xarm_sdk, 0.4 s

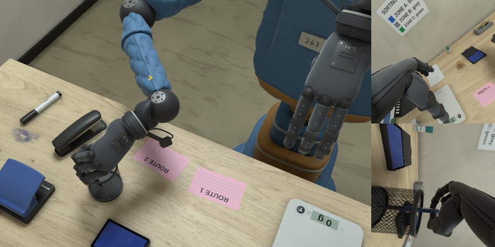R 648 -396 1024, 35 -79 -50, 93 25 25, 0, tips 17 33 107, 25 54 109, 6 44 68, -13 41 61. L 498 0 1255, 0 0 -100, -100 0 0, 96, tips 17 13 122, 29 -106 123, 6 -107 125, -18 -107 121. Camera 905 -9 1711, -54 -27 -80, -45 89 0
right.set_servo_cartesian([648.0, -396.2, 1023.7, 153.0, 55.9, 82.4])
right.set_gripper_position(0)
right.move_thumb(17.0, 33.3, 107.5)
right.move_index(24.5, 53.6, 109.3)
right.move_middle(5.6, 44.3, 68.2)
right.move_ring(-13.3, 41.4, 60.6)
left.set_servo_cartesian([498.4, -0.1, 1255.3, 179.9, 0.1, -89.9])
left.set_gripper_position(850)
left.move_thumb(16.9, 12.6, 122.0)
left.move_index(29.1, -106.0, 123.5)
left.move_middle(5.6, -106.9, 124.6)
left.move_ring(-18.0, -107.0, 121.0)

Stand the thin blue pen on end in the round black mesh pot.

right.set_servo_cartesian([648.1, -395.0, 1019.9, 153.1, 55.9, 82.6])
right.move_thumb(17.8, 35.6, 106.7)
right.move_index(24.5, 51.5, 108.3)
right.move_middle(5.6, 44.3, 68.3)
left.set_servo_cartesian([498.3, -0.1, 1255.3, 179.9, 0.0, -89.9])
